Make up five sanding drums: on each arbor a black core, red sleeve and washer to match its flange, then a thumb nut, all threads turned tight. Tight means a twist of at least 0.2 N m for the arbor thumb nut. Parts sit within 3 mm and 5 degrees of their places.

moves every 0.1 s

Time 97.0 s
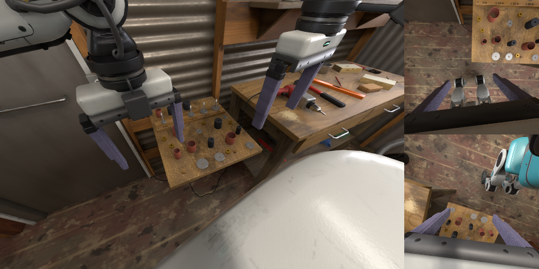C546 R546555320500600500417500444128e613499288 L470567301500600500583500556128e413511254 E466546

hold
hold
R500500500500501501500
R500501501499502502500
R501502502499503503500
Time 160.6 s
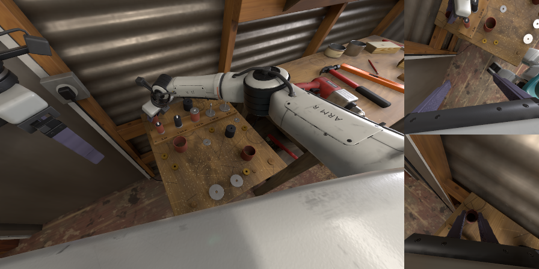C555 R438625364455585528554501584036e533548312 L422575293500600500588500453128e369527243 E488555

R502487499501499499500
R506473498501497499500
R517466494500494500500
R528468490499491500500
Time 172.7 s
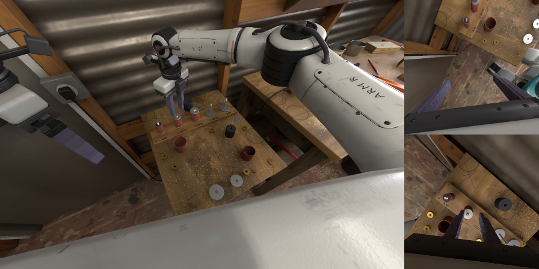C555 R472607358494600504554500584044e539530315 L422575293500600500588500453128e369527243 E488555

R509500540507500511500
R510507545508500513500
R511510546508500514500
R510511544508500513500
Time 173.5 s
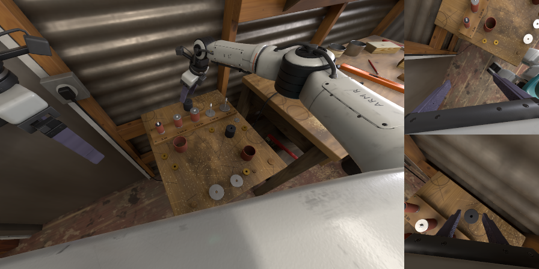C555 R479613388467592522554500584064e551541317 L422576293500600500588500453128e369527243 E488555

R500506501501500501500
hold
R500500500
hold
hold
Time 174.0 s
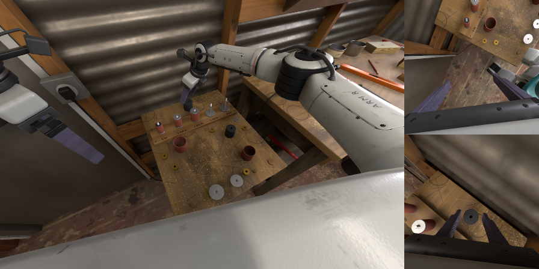C555 R479615388466591522555500584064e551542317 L422576293500600500588500453128e369527243 E488555

R500517500
R500532500
R500529499
R500513500
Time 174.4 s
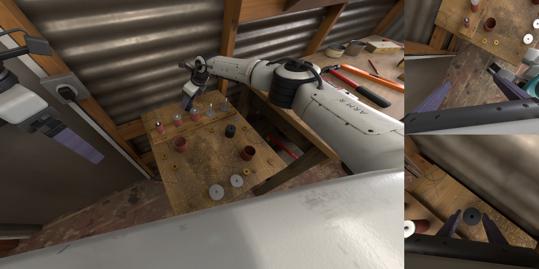C555 R479624388466591522554500584064e549547316 L422576293500600500588500453128e369527243 E488555

hold
R500501500
R500501500500500500475
hold
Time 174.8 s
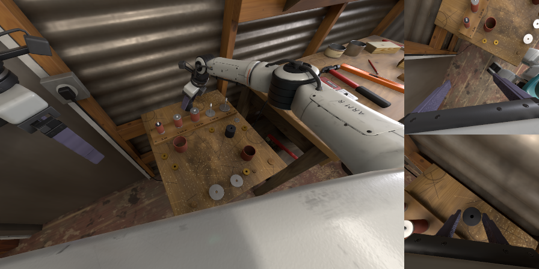C555 R479625388466591522554500584064e549547316 L422576293500600500588500453128e369527243 E488555

hold
hold
hold
hold
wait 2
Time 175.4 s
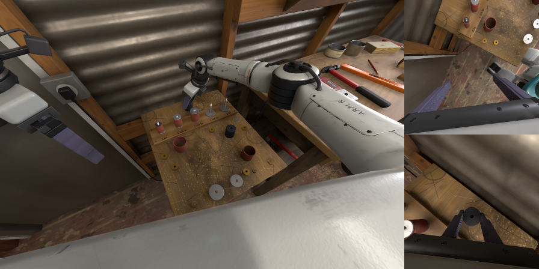C555 R479625388466591522554500584048e549547316 L422576293500600500588500453128e369527243 E488555

R507491499500501500500
R516482498500502500500
R529477498500504500500e536478505
R538476496499506500500
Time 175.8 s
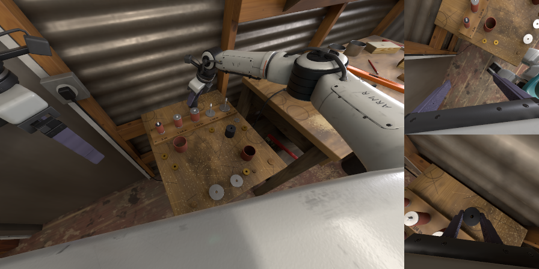C555 R488618387467591524558499581048e559542317 L422576293500600500588500453128e369527243 E488555

R544475495499508500500
R546475495499508500500
R546475495499508500500
R546475496499509500500
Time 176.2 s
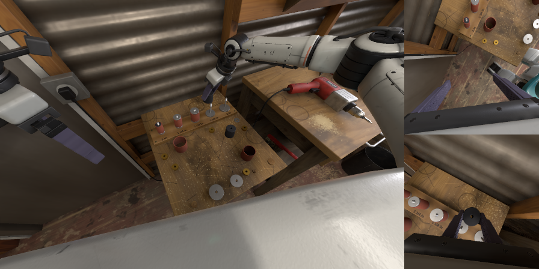C555 R508607385470591528568500573048e579533315 L422576293500600500588500453128e369527243 E488555

R545475496500509500500
R544477496500507500500
R536484496500505500500
R527492497499504500500
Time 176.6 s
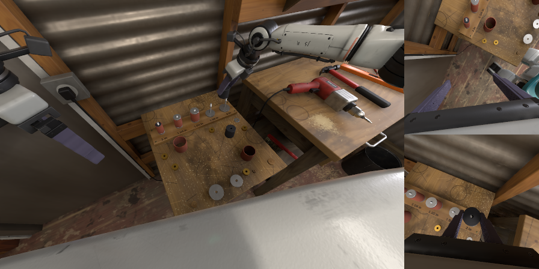C555 R525599383473591531575500566048e594528309 L422576293500600500588500453128e369527243 E488555

R515500498
R506505500
R502506500
hold
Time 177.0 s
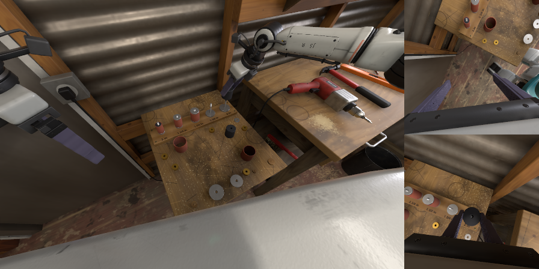C555 R528601383473591531576500565048e597529308 L422576293500600500588500453128e369527243 E488555

hold
R500499500
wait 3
R500500500
R500503500
R500505500500496500500
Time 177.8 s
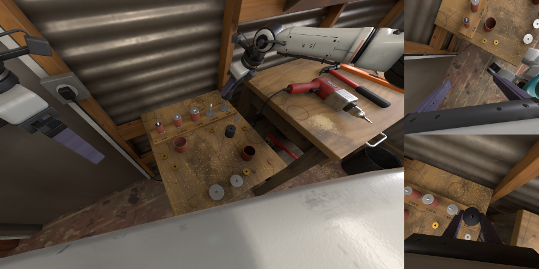C555 R528601383473591531576500565048e597529308 L422576293500600500588500453128e369527243 E488555

R499505500500489500500
R499505499500483500500
R500505499500481500500
R500503500500485500500
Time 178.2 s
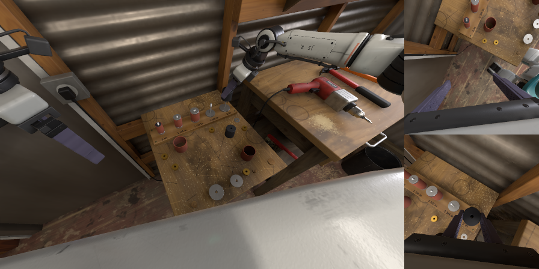C555 R528604383467591524560500580048e596532308 L422576293500600500588500453128e369527243 E488555

hold
hold
R500500500
hold
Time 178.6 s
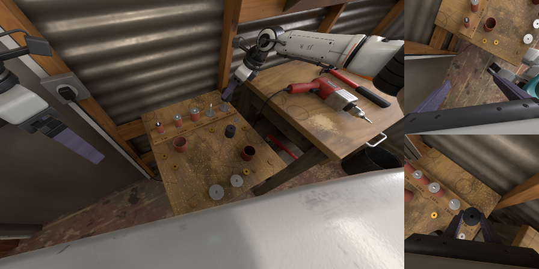C555 R528604383466592522555500584048e596533309 L422576293500600500588500453128e369527243 E488555

R500504500
R500512499
R500518499
R500520500
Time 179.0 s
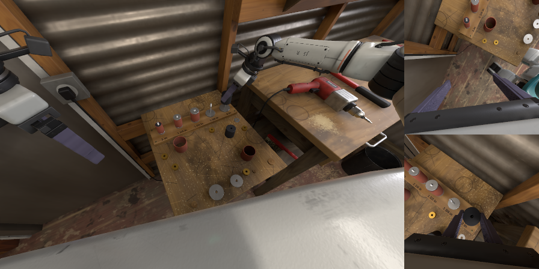C555 R528610383466591522555500584048e596535309 L422576293500600500588500453128e369527243 E488555

R500520500
R500519500
R500516500
R500510500
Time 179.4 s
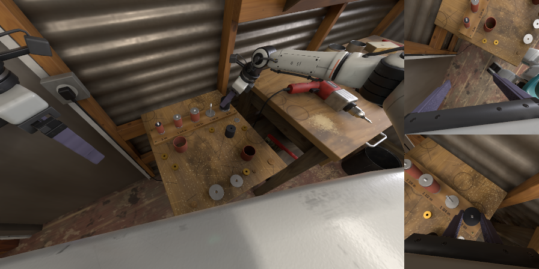C555 R528617383466592522555500584048e595539309 L422576293500600500588500453128e369527243 E488555

R500505500501500500513
hold
hold
hold
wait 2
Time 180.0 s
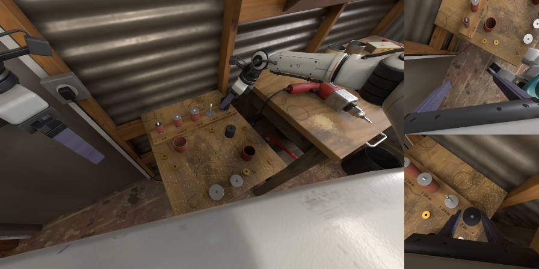C555 R528618383466591523555499584061e595539309 L422576293500600500588500453128e369527243 E488555

R500489500e501491500
R501479499499501500500
R507483494497506497500
R512495488495512493500
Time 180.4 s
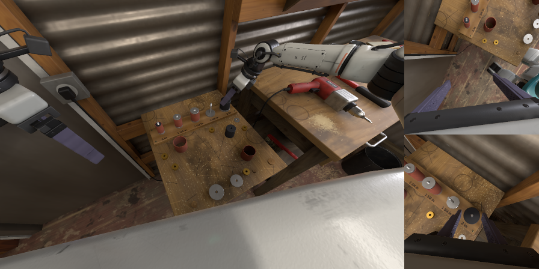C555 R529612382468592522558500581061e596535309 L422575293500600500588500453128e369527243 E488555

R513501487493514492500
R512502488493514492500
R511502489492514492500
R511502488492515493500
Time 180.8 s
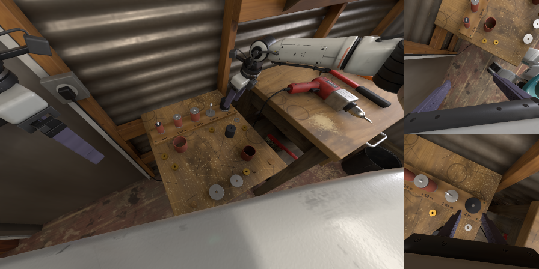C555 R534613376484597517574500567061e594531310 L422575293500600500588500453128e369527243 E488555

R510501489492515494500
R510502488492514494500
R510502488491514494500
R510502487490515494480
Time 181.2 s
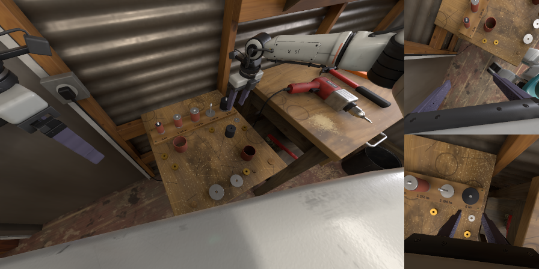C555 R539614371496600507587500549061e590530311 L422575293500600500588500453128e369527243 E488555

R510501486490515495500
R511502486491513496500
R508504489494509498500
R505506493496506499500
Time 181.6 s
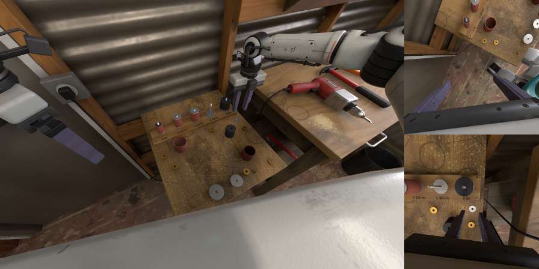C555 R543615366501600495595500532041e588530312 L422575293500600500588500453128e369527243 E488555

hold
hold
R500500500
hold
hold
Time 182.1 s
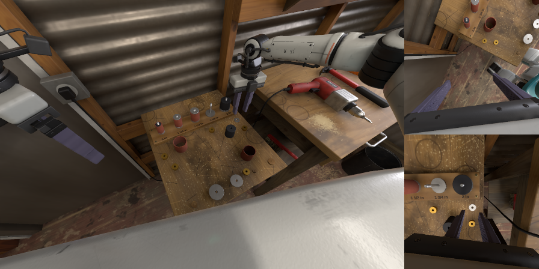C555 R544616365502600493596500529041e588531312 L422575293500600500588500453128e369527243 E488555

R500499501506500501500
R500497502511500503500
R500497502513500504500
R500497502514500504500
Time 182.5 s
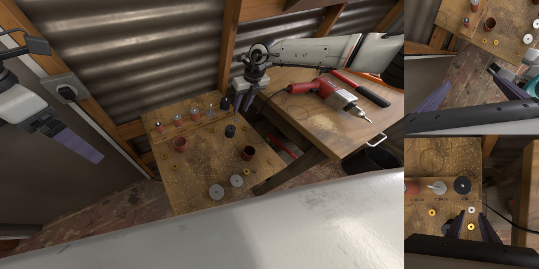C555 R544615366499600507596499529041e595529309 L422575293500600500588500453128e369527243 E488555

R500498502514500505500
R500498501512500505500e520496487
R500501500509500503500
R499503500505500502500
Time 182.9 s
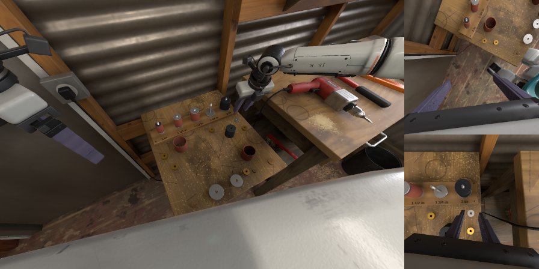C555 R544614366492596526596500529041e604527303 L422575293500600500588500453128e369527243 E488555

R499503500502500501500
hold
hold
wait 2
R501500500494503498500
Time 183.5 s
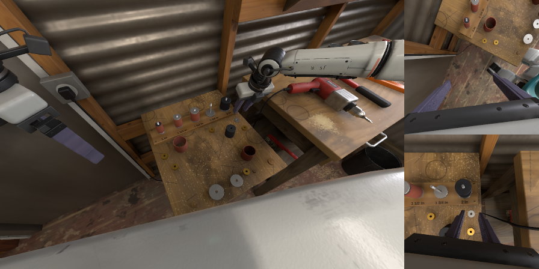C555 R543615366492596526596500529041e605528303 L422575293500600500588500453128e369526243 E488555

R502499500489506497500
R500498500487507496500
R500499499486507497500
R500500499486507497500
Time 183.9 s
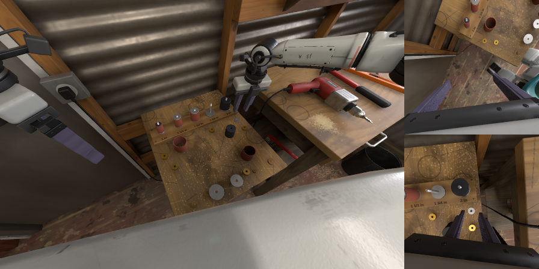C555 R544615366498600509598500520041e596528308 L422575293500600500588500453128e369526243 E488555

R500500499487506497500
R499502499490504498500
R500504499494503499500
R500503500
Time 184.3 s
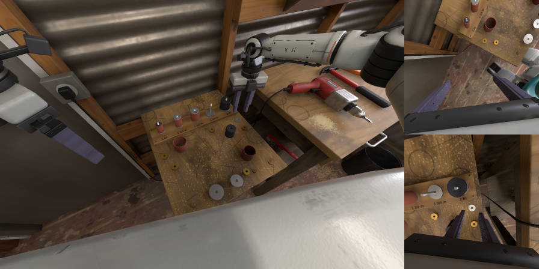C555 R544615365501600493599500513041e588530312 L423575293500600500588500453128e369526243 E488555

hold
hold
hold
hold
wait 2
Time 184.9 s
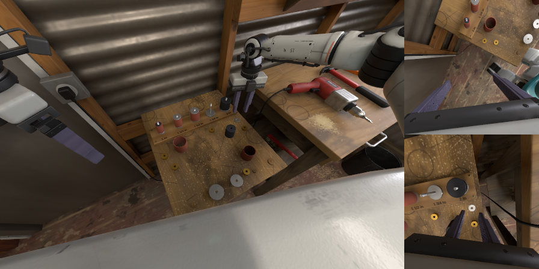C555 R544616365501600493599500512041e587530312 L422575293500600500588500453128e369526243 E488555

R501500501
hold
hold
hold
R500499501506500501500
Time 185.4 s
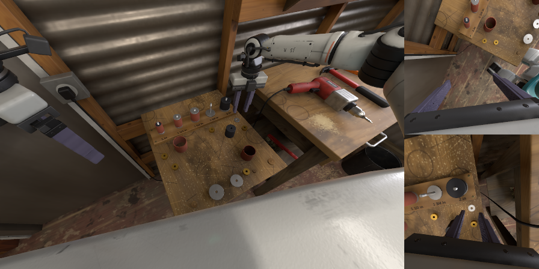C555 R544616366501600493599500512041e587530312 L422575293500600500588500453128e369526243 E488555

R501498502512500502500
R501497501514500502500
R500497501514500502500
R500497501514500502500
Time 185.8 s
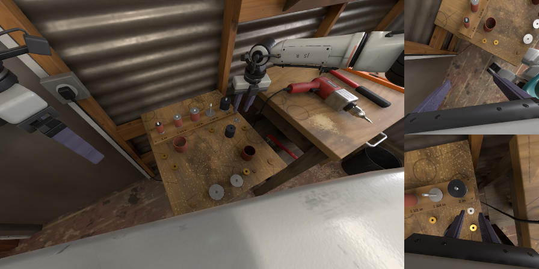C555 R544615366499599510599500512041e597528308 L422575293500600500588500453128e369527243 E488555

R500498501513500502500
R500501500509500501500
R499503500505500501500
hold
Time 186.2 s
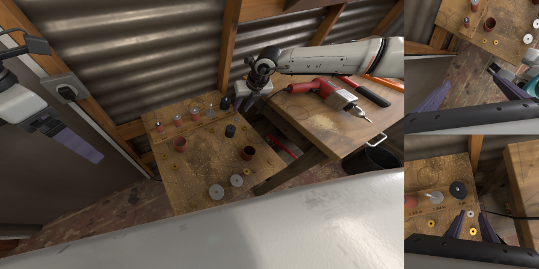C555 R544615367496596527599500512041e603527304 L422575293500600500588500453128e369527243 E488555

hold
hold
hold
R500501500
hold
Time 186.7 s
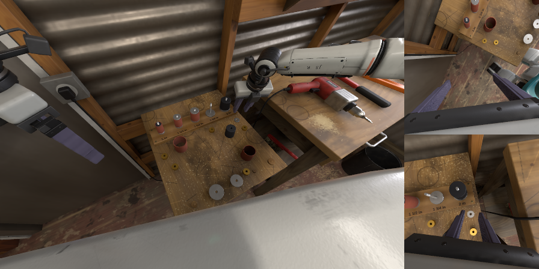C555 R544615367496596527599500512041e603527304 L422575293500600500588500453128e369526243 E488555

hold
hold
R501499500495500499500
R501498499489500498500
R500499499486500498500
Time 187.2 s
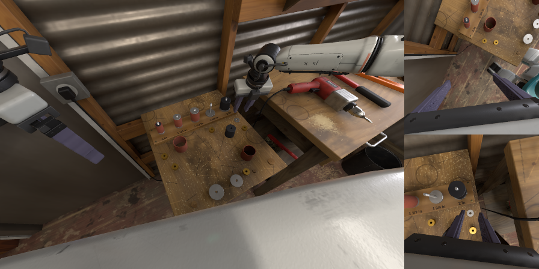C555 R544615366498598519599500512041e600527306 L422575293500600500588500453128e369526243 E488555

R500500498485500498500e477499513
R500499499486500498500
R499499500487500498500
R499502499490500499500
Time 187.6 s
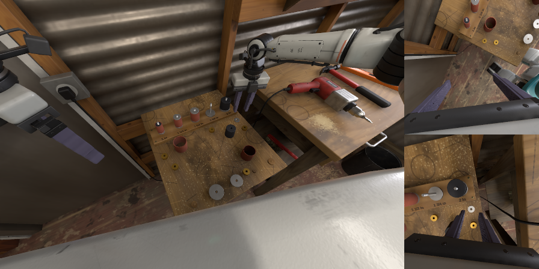C555 R544615366500600498599500512041e590528311 L422575293500600500588500453128e369526243 E488555

R499504499495500499500
R500503499
R500501500500500500500
hold
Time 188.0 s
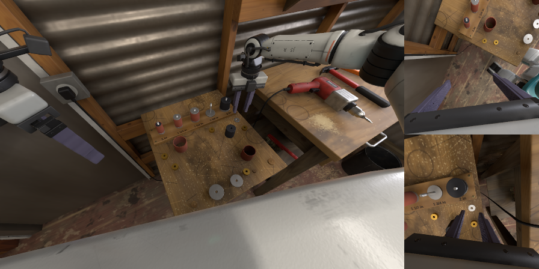C555 R544616366501600493599500513041e587529312 L423575293500600500588500453128e369526243 E488555

hold
hold
R501499501506500500500
R501497501512500501500
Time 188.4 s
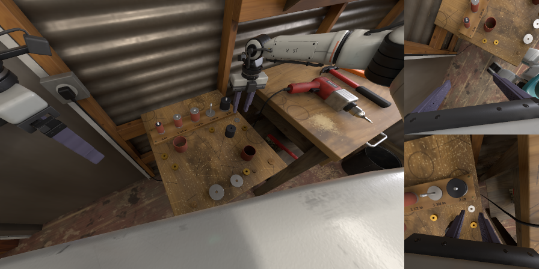C555 R544615366501600499599499512041e589529312 L423575293500600500588500453128e369526243 E488555

R500496501514500502500
R500498501514500502500
R500498501514500502500
R499498501513500502500
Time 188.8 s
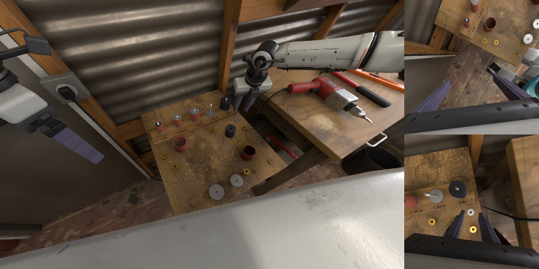C555 R544614366498598521599500512041e599526306 L422575293500600500588500453128e369527243 E488555

R499501500509500502500
R499504499505500501500
R500503500
R500501500
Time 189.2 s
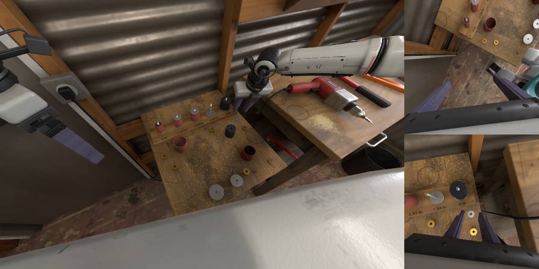C555 R544615366497596528599500512041e602526304 L422575293500600500588500453128e369526243 E488555

hold
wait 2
R501500500494500499500
R501499499488500498500
R500498499486500498500
